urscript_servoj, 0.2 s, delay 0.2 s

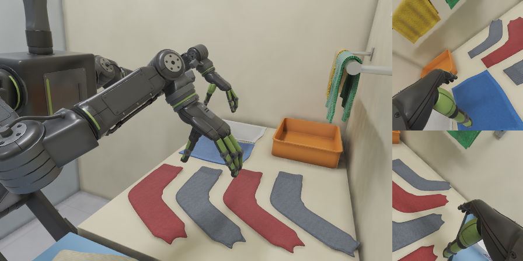R joints 82 29 -63 98 -128 96 -122, 557 -101 1017, 0 0 -100, 100 0 0, 96, tips 15 -12 123, 21 106 124, 4 106 125, -13 107 122, -28 104 102. L joints 36 68 -7 111 66 -91 22, 460 406 1007, 0 0 -100, -100 0 0, 96, tips 15 12 123, 21 -106 124, 4 -106 125, -13 -107 122, -28 -104 102. Torso joints 370. Base. Camera 683 -650 1293, -27 90 -34, 95 30 5
servoj([1.4345, 0.5054, -1.1038, 1.7079, -2.2290, 1.6708, -2.1368]) # right
rq_move(0) # right
set_thumb([0.015, -0.012, 0.123]) # right
set_index([0.021, 0.106, 0.124]) # right
set_middle([0.004, 0.106, 0.125]) # right
set_ring([-0.013, 0.107, 0.122]) # right
set_little([-0.028, 0.104, 0.102]) # right
servoj([0.6326, 1.1820, -0.1274, 1.9347, 1.1594, -1.5841, 0.3849]) # left
rq_move(0) # left
set_thumb([0.015, 0.012, 0.123]) # left
set_index([0.021, -0.106, 0.124]) # left
set_middle([0.004, -0.106, 0.125]) # left
set_ring([-0.013, -0.107, 0.122]) # left
set_little([-0.028, -0.104, 0.102]) # left
set_torso([0.370])
set_base([0.000, 0.000, 0.0000])

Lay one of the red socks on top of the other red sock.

servoj([1.4323, 0.5188, -1.0981, 1.7236, -2.2245, 1.6724, -2.1349]) # right
servoj([0.6368, 1.1840, -0.1269, 1.9512, 1.1600, -1.5931, 0.3977]) # left
set_base([0.047, 0.069, -0.0982])
